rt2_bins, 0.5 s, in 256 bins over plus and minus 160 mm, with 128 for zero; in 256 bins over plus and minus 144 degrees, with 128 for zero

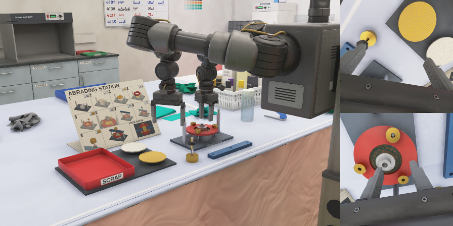R 564 -42 121, 0 0 -100, -100 6 0, 50. L 518 234 172, 0 0 -100, 90 44 0, 110. Base. Camera -500 1137 596, 72 -64 -28, -67 -74 -2

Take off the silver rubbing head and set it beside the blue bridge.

0 140 127 129 128 128 128 139 128 128 128 128 128 128 0 128 128 128
